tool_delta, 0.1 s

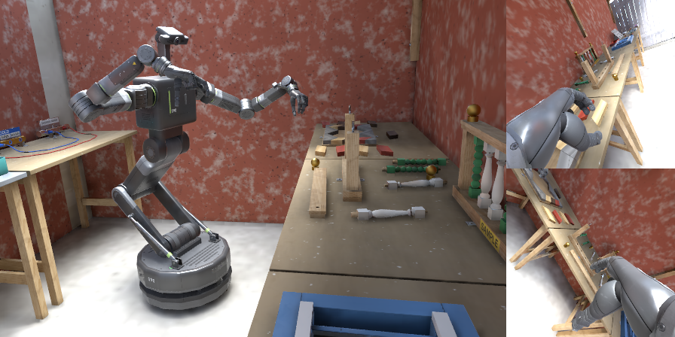R -238 130 1465, 25 94 -23, 96 -22 18, 96, tips 15 -12 123, 23 106 124, 6 106 125, -10 40 66, -22 39 60. L 219 284 2032, -3 92 -39, -42 35 84, 42, tips 15 -19 124, 24 -76 125, 6 -76 125, -10 -41 66, -21 -39 59. Base. Camera 1267, -2 27 96, 100 6 0

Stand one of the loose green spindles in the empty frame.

R500500501t500500500i499500500m499500500r500500500l500501501 L500500501500500500501t500500500i500500500m500500500r500500500l500500500 B546489492
